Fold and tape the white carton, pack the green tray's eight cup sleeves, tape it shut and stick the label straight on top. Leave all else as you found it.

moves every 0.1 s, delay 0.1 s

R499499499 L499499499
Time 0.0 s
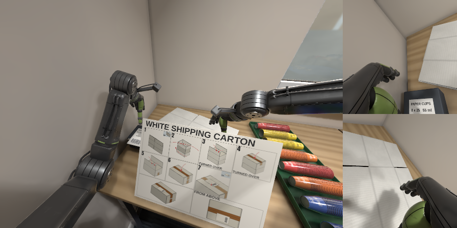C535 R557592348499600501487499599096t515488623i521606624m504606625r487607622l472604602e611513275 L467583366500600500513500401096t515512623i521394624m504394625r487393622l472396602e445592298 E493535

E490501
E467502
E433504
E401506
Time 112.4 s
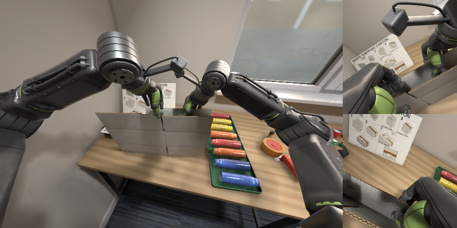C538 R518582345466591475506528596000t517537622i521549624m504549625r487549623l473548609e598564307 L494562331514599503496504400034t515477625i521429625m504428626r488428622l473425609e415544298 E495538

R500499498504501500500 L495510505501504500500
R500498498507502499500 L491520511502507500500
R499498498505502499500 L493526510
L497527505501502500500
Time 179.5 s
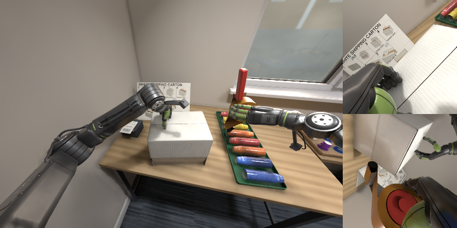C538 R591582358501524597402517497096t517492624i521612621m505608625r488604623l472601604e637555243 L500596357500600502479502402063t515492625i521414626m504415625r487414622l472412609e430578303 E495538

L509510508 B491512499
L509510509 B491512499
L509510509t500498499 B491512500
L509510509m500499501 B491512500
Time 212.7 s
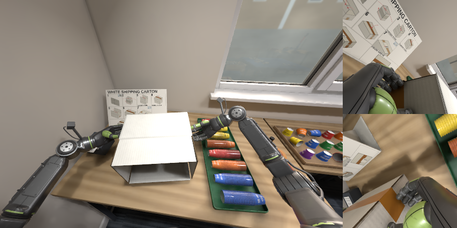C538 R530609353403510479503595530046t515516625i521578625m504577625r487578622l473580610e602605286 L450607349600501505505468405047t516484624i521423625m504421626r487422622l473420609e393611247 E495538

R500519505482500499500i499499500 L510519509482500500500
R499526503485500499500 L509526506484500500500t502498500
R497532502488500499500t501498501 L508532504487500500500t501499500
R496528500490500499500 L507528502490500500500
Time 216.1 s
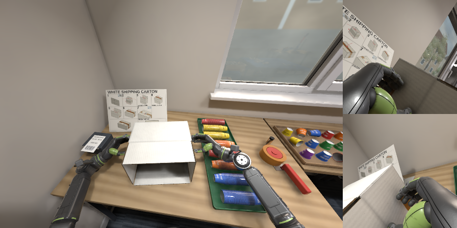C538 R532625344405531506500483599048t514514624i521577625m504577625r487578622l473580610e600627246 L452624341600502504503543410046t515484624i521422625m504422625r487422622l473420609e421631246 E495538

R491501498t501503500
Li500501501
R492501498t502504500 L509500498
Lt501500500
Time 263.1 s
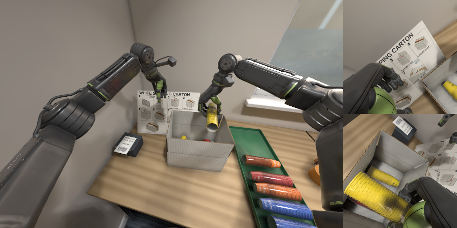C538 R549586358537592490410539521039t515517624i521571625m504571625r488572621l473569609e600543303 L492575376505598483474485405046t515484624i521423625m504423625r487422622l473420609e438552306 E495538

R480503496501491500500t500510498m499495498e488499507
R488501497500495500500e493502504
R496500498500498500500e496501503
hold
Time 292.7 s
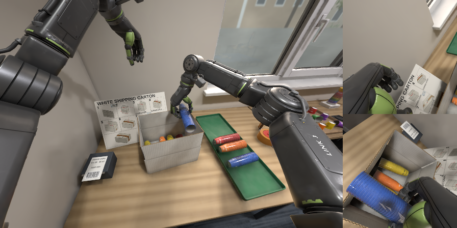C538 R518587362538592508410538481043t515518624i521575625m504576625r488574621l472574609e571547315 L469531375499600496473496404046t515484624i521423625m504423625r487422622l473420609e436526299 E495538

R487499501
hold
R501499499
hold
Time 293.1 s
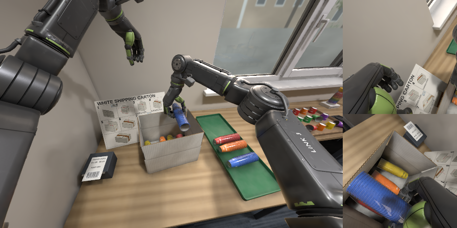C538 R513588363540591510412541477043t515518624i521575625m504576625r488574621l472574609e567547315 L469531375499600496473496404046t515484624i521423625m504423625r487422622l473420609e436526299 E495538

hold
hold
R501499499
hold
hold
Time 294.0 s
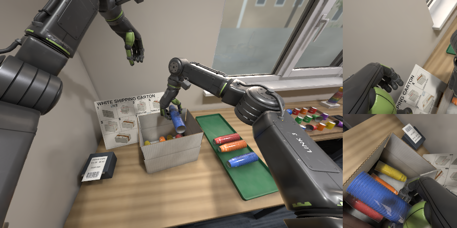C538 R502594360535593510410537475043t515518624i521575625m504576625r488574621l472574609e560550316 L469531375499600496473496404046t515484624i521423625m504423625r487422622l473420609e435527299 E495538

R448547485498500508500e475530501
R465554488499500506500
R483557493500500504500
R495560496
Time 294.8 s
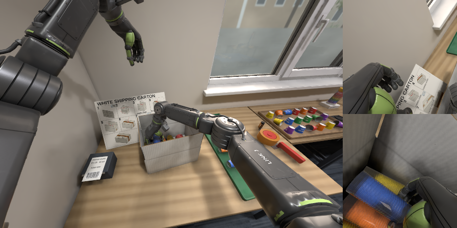C538 R485638356527596508408528474043t515518624i521575625m505576625r488574621l472574609e550574315 L469531375499600496473496404046t515484624i521423625m504423625r487422622l473420609e436527299 E495538

R501509498t500507499i500496499m500499500
R501505498t500503500i500499500r500499500
Rt500499500i500502500m500502500r500501500l500501500
Rt500497500i500504500m500504500r500504500l500504500
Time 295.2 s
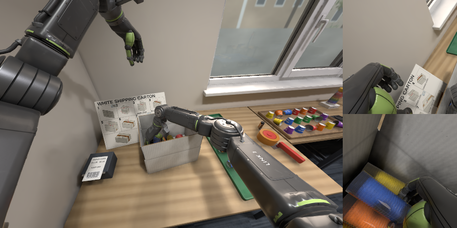C538 R485640356526596508407527474044t515516625i521576625m504575625r488574621l472574609e550576315 L468531375499600496473496404046t515484624i521423625m504423625r487422622l473420609e436527299 E495538

Rt500496500i500506500m500507500r500506500l500506500
Rt500494500i500506500m500510501r500509500l501508500
Ri500507500m499512501
Rt500498500i500507500m499512501l500505500
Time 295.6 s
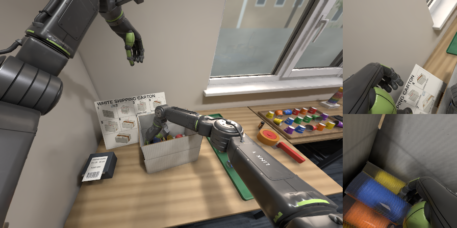C538 R485640356526596508407527474054t515510625i521580625m504579625r488582621l473582609e550576315 L469531375499600496473496404046t515484624i521423625m504423625r487422622l473420609e436527299 E495538

Ri499506500m499511501l500503500
Ri500505500m499510501l500502500
hold
hold
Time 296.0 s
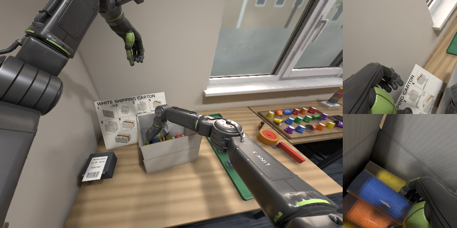C538 R485640356526596508407527474059t515510625i521584625m504585625r488584621l473586609e550576315 L468531375499600496473496404046t515484624i521423625m504423625r487422622l473420609e436527299 E495538

Rm500507500
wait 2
R499495498i500502501
R500487498
R500474498i500499501
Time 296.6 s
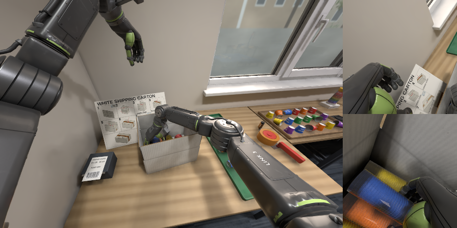C538 R485639356526596508407528474062t515510625i521586626m504589625r488584621l473586609e551575315 L468531375499600496473496404046t515484624i521423625m504423625r487422622l473420609e436527299 E495538

R501462499i500497500m500496500
R501456499m500493500
R501454499i500498499e499476503
R501453498e500472502
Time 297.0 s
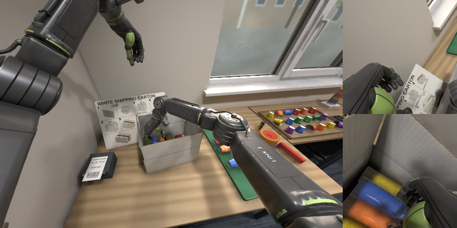C538 R485623356527596508408528474059t515510625i521584626m504586625r488584621l473586609e553566316 L469531375499600496473496404046t515484624i521423625m504423625r487422622l473420609e436527299 E495538

R501454499
R501454499m500499500
R504454498500501500500t500496500i500504500m500503500r500504500l500502500
R520456495500508502500
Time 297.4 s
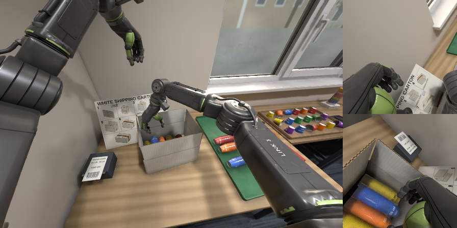C538 R485603356527596508407528474058t515510625i521583625m504584625r488584621l473586609e553555316 L469531375499600496473496404046t515484624i521423625m504423625r487422622l473420609e436527299 E495538

R538458493501514504500
R551463493501518505500l500502500e561485494
R555469495500520506500e561488489
R556478496499521506500e559495484
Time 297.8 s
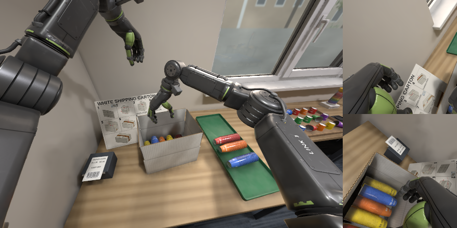C538 R502585353522598504402522496065t515507625i521587625m504587625r488588621l472589609e578548314 L469531375499600496473496404046t515484624i521423625m504423625r487422622l473420609e436527299 E495538

R557485497499521505500e555500481
R556494498499521504500e552504477
R557502497499522503500e550506473
R557510496498522502500e546508470
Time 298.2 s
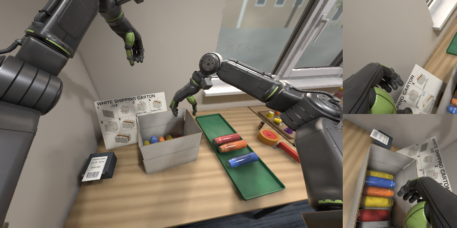C538 R526581352514599497405514527066t515506625i521587625m504587625r488588621l472590609e603550303 L469531375499600496473496404046t515484624i521423625m504423625r487422622l473420609e435527299 E495538

R555516494497521502500
R553521492497521502500
R551525491498520501500
R550528489498520500500
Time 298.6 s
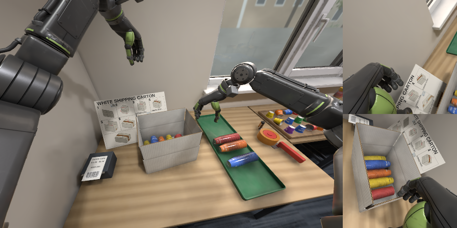C538 R551589350508599490418512556066t515506625i521587625m504587625r488588621l472589609e620555288 L469530375499600496473496404046t515484624i521423625m504423625r487422622l473420609e436526299 E495538

R549530487497520499500
R547531486497519498500
R546530486497518498500e519505466
R546529486497518498500e516502467
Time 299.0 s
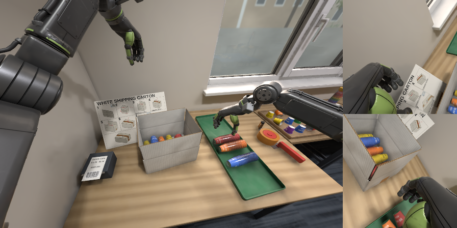C538 R570601345505599484436515575066t515506625i521587625m504587625r488588621l472589609e628558276 L468530375499600496473496404046t515484624i521423625m504423625r487422622l473420609e436526299 E495538

R545528487498518497500
R542525489498517496500
R540520492498515496500
R536516495499513496500
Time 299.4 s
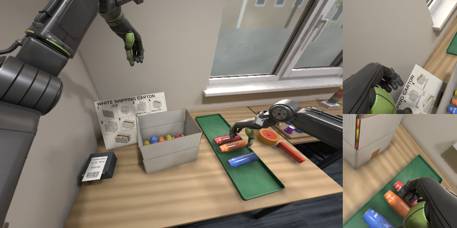C538 R590614340504598479459520589066t515506625i521587625m504587625r488588621l472589609e634560262 L468531375499600496473496404046t515484624i521423625m504423625r487422622l473420609e435527299 E495538

R531512496499512497500
R527509498499510497500
R523506499500507497500
R512503499500504498500
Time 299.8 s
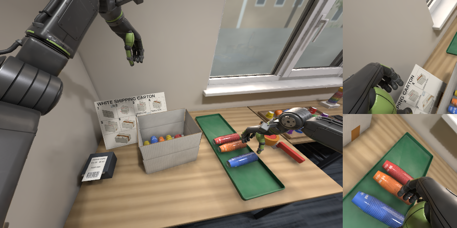C538 R606621338504597476479524595066t515506625i521587625m504587625r488588621l472589609e636561256 L468531375499600496473496404046t515484624i521423625m504423625r487422622l473420609e435527299 E495538

R503500499
hold
hold
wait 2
R498498499
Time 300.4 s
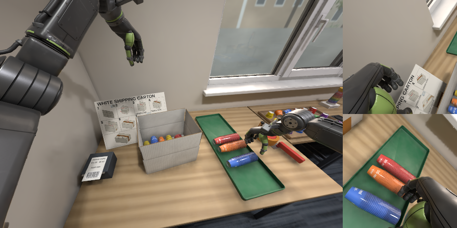C538 R608622338505597476481524595066t515506625i521587625m504587625r488588621l472589609e636561256 L468531375499600496473496404046t515484624i521423625m504423625r487422622l473420609e435527299 E495538

hold
R498498499
hold
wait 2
R497513498500495500500
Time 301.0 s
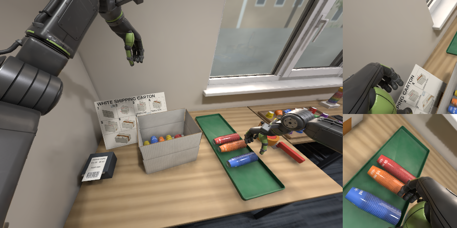C538 R608621338505597476481524595066t515506625i521587625m504587625r488588621l472589609e636561256 L468531375499600496473496404046t515484624i521423625m504423625r487422622l473420609e435527299 E495538

R495528497500492500500
R496536497500494500500
R498537498
R499534499
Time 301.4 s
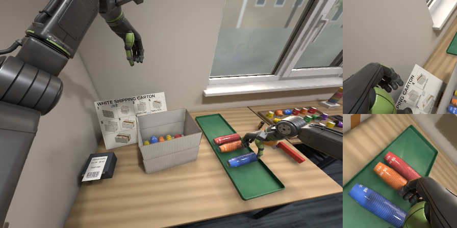C538 R607634338507597476473525593066t515506625i521587625m504587625r488588621l472589609e635563258 L468531375499600496473496404046t515484624i521423625m504423625r487422622l473420609e435527299 E495538

R499529499
R498523499
R499516499
R499510499
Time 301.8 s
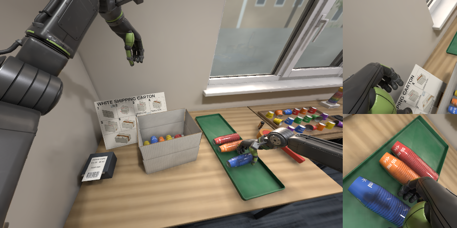C538 R607646338507597476473525593066t515506625i521587625m504587625r488588621l472589609e634565261 L468531375499600496473496404046t515484624i521423625m504423625r487422622l473420609e435527299 E495538

R499506499
hold
hold
Rt500504500i500494500m500495500r500495500l500496500
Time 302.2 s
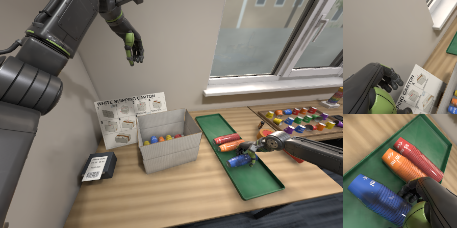C538 R607649338507597477473524593066t515506625i521587625m504587625r488588621l472589609e634566262 L468531375499600496473496404046t515484624i521423625m504423625r487422622l473420609e435527299 E495538

hold
Rt500504500i500495500m500495500r500495500l500496500
Rt500504500i500495500m500495500r500495500l500496500
Rt500504500i500495500m500495500r500495500l500496500
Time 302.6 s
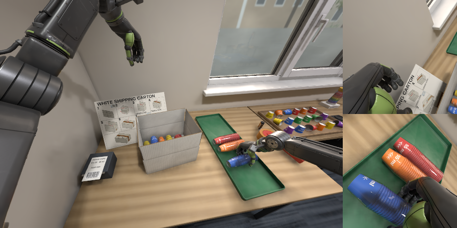C538 R607649338507597477473524593056t515510625i521581625m504582625r488582621l473585609e634566262 L468531375499600496473496404046t515484624i521423625m504423625r487422622l473420609e435527299 E495538

Rt500504500i500495500m500495500r500495500l500496500
Rt500504500i500495500m500495500r500495500l500496500
Rt500499500i500501500m500495500r500495500l500496500
Rt500502500i500499500m500499500r500495500l500494500
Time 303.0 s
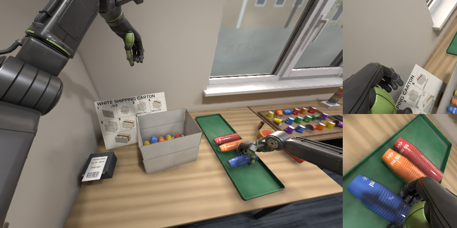C538 R607649338507597477473524593049t515513625i521576625m504576626r488576622l473579609e634566262 L468531375499600496473496404046t515484624i521423625m504423625r487422622l473420609e435527299 E495538

Rt500507499i500498499
Rt500513498i500495499m500500499r500499500
Ri500495500m500498499r500498500
Rt500512499i500492500m500495499r500497499l500498500
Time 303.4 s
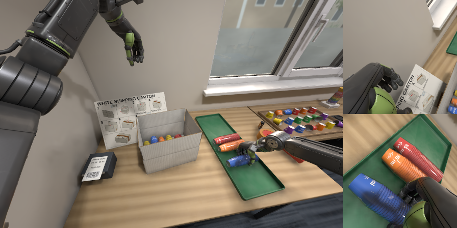C538 R607649338507597477473524593046t516515624i521576625m504576625r488575622l472574609e634566262 L468531375499600496473496404046t515484624i521423625m504423625r487422622l473420609e435527299 E495538

hold
Ri500492499l500498500
Ri500494499
hold
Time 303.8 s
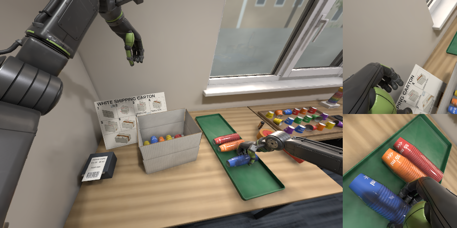C538 R607649338507597477473524593043t516515624i521574626m504574625r487573621l472572609e634566262 L468531375499600496473496404046t515484624i521423625m504423625r487422622l473420609e435527299 E495538

hold
R499494499
R499488499
R500476499
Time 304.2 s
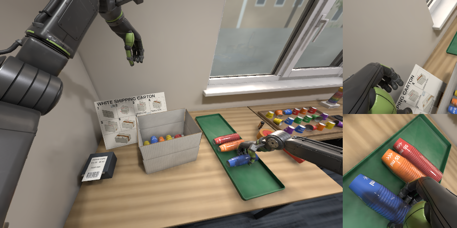C538 R607648338507597477473524593043t516516624i521574625m504574625r487573621l472572609e634566261 L468531375499600496473496404046t515484624i521423625m504423625r487422622l473420609e435527299 E495538

R500465499
R499455499
R497450500500498500500
R487452504499491501500
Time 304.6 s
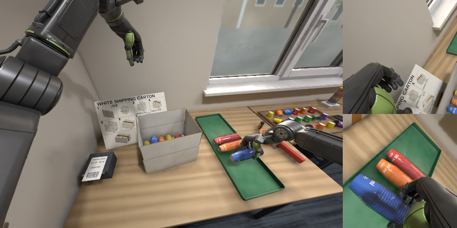C538 R606629338507597477472524593043t516516624i521574625m504574625r487573621l472572609e636562257 L468531375499600496473496404046t515484624i521423625m504423625r487422622l473420609e435527299 E495538

R475456509498482501500e496494519
R467459511498478500500e493494527
R464460512499478500500e490495531
R462463511499479500500e486495532
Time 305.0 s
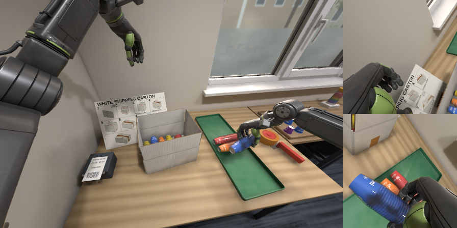C538 R596613342512597478449526582043t516516624i521574625m504574625r487573621l472572609e634560263 L468531375499600496473496404046t515484624i521423625m504423625r487422622l473420609e435527299 E495538

R460465510499479500500e484493534
R458468510499478499500e481492536
R456472511499479499500t499510499m500498500e478490536
R454475512500479499500
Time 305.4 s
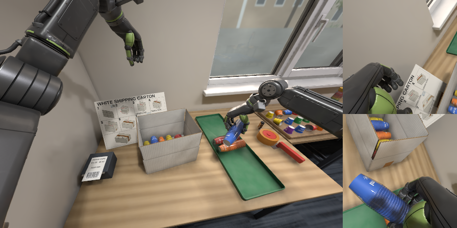C538 R579599347520596482425527561043t516516624i521574625m504574625r487573621l472572609e627557278 L468531375499600496473496404046t515484624i521423625m504423625r487422622l473420609e435527299 E495538

R453478511500478498500
R451482511500478497500
R450486511501479497500
R451489510501479497500
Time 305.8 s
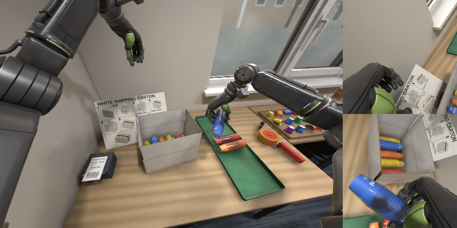C538 R558590353528595490411530533043t515516625i521574625m504574625r487573621l472572609e614553294 L468531375499600496473496404046t515484624i521423625m504423625r487422622l473420609e435527299 E495538

R451491509500479497500e457491530
R451495509500481496500e454490527
R452497509501482496500
R456499508500483496500
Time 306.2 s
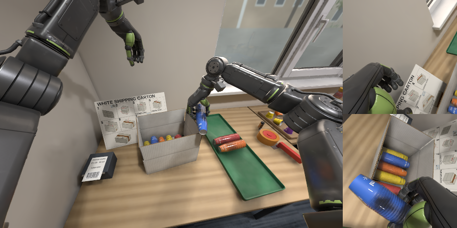C538 R535588358536593501407536501043t515516625i521574625m504574625r487573621l472572609e591549309 L468531375499600496473496404046t515484624i521423625m504423625r487422622l473420609e435527299 E495538

R459499508500484496500
R464500506500487496500
R469500505501489497500
R474500504501491497500
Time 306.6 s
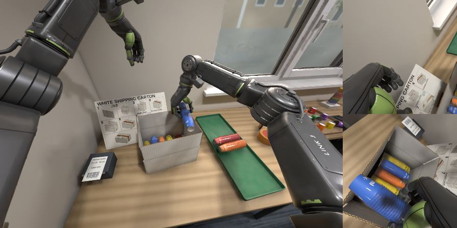C538 R519588362541591509411542482043t515516625i521574625m504574625r487573621l472572609e572548315 L469531375499600496473496404046t515484624i521423625m504423625r487422622l473420609e436527299 E495538

R479500503500493498500
R488499501500496499500
hold
hold
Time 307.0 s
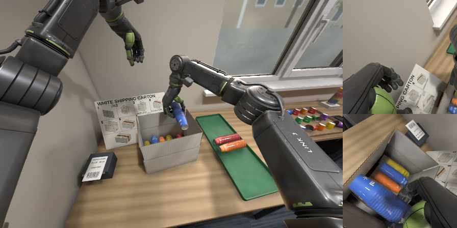C538 R513588364542590512413544476043t515516625i521574625m504574625r487573621l472572609e564547316 L469531375499600496473496404046t515484624i521423625m504423625r487422622l473420609e436527299 E495538

hold
hold
hold
R501499499
R502499499
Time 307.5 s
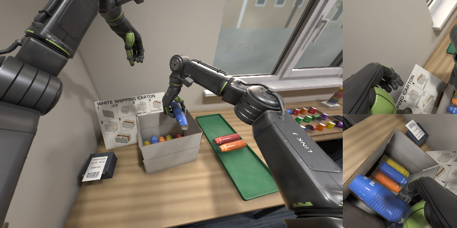C538 R513588364542590512413543476043t515516625i521574625m504574625r487573621l472572609e564547316 L469531375499600496473496404046t515484624i521423625m504423625r487422622l473420609e435527299 E495538

hold
hold
R500499498
R498501497
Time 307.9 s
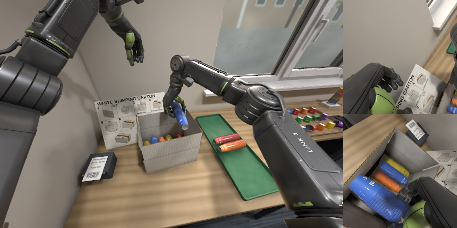C538 R513588364542590512413543476043t515516625i521574625m504574625r487573621l472572609e565547316 L469531375499600496473496404046t515484624i521423625m504423625r487422622l473420609e435527299 E495538

R488512495499499502500i499494498
R477525492499499504500e491513502
R474538491499499505500e491520503
R477546492499500505500e492526503
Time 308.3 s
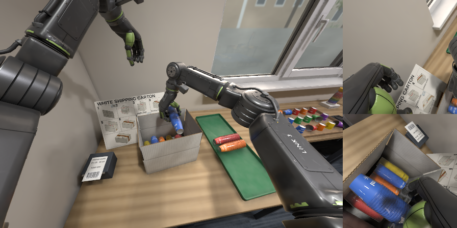C538 R505599362537592511411539474042t515516625i521573625m504574625r487573621l472572609e562553316 L469531375499600496473496404046t515484624i521423625m504423625r487422622l473420609e436527299 E495538

R484553493499500503500e494530501
R492556495e495530500
R497556497500500501500
R500551499
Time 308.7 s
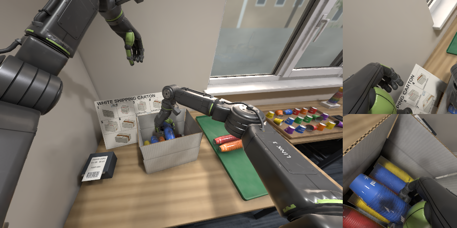C538 R500620360535593510411537474042t515516625i521573625m504573625r487573621l472572609e561562317 L468531375499600496473496404046t515484624i521423625m504423625r487422622l473420609e436526299 E495538

R501539499
R500525499
R500515498
R500509498t500508499i500496500r500499500
